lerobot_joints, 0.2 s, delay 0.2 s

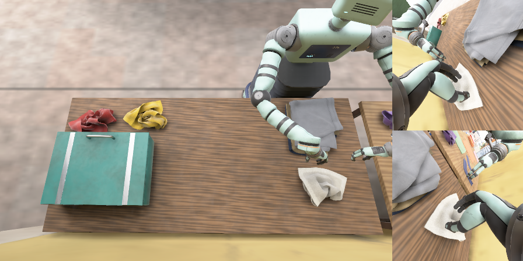R joints 77 37 -42 70 109 -82 -28, 647 -75 131, 24 0 -97, 8 100 2, 36, tips 13 15 105, 18 64 105, 3 64 105. L joints 75 44 -38 70 120 -92 -39, 636 139 142, 26 -1 -97, 9 100 1, 36, tips 13 -15 104, 18 -63 105, 3 -64 105. Torso joints 181. Base. Camera 848 -619 1135, -33 -1 -94, -1 100 -1
{"right_j1.pos": 77.4, "right_j2.pos": 37.1, "right_j3.pos": -41.8, "right_j4.pos": 69.5, "right_j5.pos": 108.6, "right_j6.pos": -81.8, "right_j7.pos": -28.2, "right_grip.pos": 45, "right_thumb_x.pos": 12.8, "right_thumb_y.pos": 14.9, "right_thumb_z.pos": 104.8, "right_index_x.pos": 17.9, "right_index_y.pos": 63.7, "right_index_z.pos": 105.5, "right_middle_x.pos": 3.3, "right_middle_y.pos": 64.0, "right_middle_z.pos": 105.1, "left_j1.pos": 75.3, "left_j2.pos": 43.7, "left_j3.pos": -38.1, "left_j4.pos": 70.0, "left_j5.pos": 120.2, "left_j6.pos": -91.9, "left_j7.pos": -39.3, "left_grip.pos": 44, "left_thumb_x.pos": 12.7, "left_thumb_y.pos": -15.4, "left_thumb_z.pos": 104.2, "left_index_x.pos": 17.7, "left_index_y.pos": -63.5, "left_index_z.pos": 105.4, "left_middle_x.pos": 3.5, "left_middle_y.pos": -63.6, "left_middle_z.pos": 104.9, "t1.pos": 180.8, "forward.pos": 0.0, "left.pos": 0.0, "turn_left.pos": 0.0}

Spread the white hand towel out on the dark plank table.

{"right_j1.pos": 74.1, "right_j2.pos": 32.8, "right_j3.pos": -41.8, "right_j4.pos": 64.6, "right_j5.pos": 102.3, "right_j6.pos": -75.8, "right_j7.pos": -37.5, "right_grip.pos": 45, "right_thumb_x.pos": 13.0, "right_thumb_y.pos": 14.6, "right_thumb_z.pos": 104.8, "right_index_x.pos": 17.9, "right_index_y.pos": 63.7, "right_index_z.pos": 105.6, "right_middle_x.pos": 3.3, "right_middle_y.pos": 63.7, "right_middle_z.pos": 105.2, "left_j1.pos": 73.2, "left_j2.pos": 34.5, "left_j3.pos": -34.1, "left_j4.pos": 55.3, "left_j5.pos": 113.3, "left_j6.pos": -85.1, "left_j7.pos": -64.4, "left_grip.pos": 46, "left_thumb_x.pos": 12.8, "left_thumb_y.pos": -14.5, "left_thumb_z.pos": 104.2, "left_index_x.pos": 17.7, "left_index_y.pos": -64.0, "left_index_z.pos": 106.0, "left_middle_x.pos": 3.5, "left_middle_y.pos": -63.9, "left_middle_z.pos": 105.0, "t1.pos": 180.8, "forward.pos": 0.0, "left.pos": -0.2, "turn_left.pos": 0.0}
